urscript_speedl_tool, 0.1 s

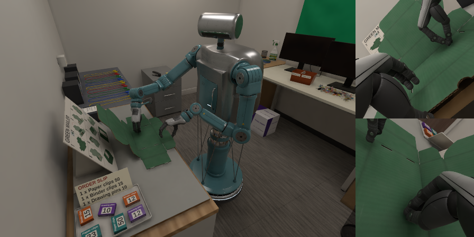R -245 665 920, 0 100 -1, -8 -1 -100, 0, tips 14 45 123, 22 48 125, 5 48 124. L -74 658 862, -38 91 -17, 83 42 38, 56, tips 15 -9 125, 21 -80 126, 4 -80 125. Base. Camera 1493, -1 54 84, 100 1 0

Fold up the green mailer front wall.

speedl(in_tool([0.000, 0.000, 0.000, 0.00, 0.00, 0.00]), a=5) # right
rq_move(255) # right
set_thumb([0.000, 0.000, 0.000]) # right
set_index([0.000, 0.000, 0.000]) # right
set_middle([0.000, 0.000, 0.000]) # right
speedl(in_tool([0.000, -0.071, -0.069, 0.00, 0.00, 0.00]), a=5) # left
rq_move(141) # left
set_thumb([0.005, -0.012, 0.000]) # left
set_index([0.000, 0.000, 0.000]) # left
set_middle([0.000, 0.000, 0.000]) # left
set_base([0.000, 0.000, 0.00])
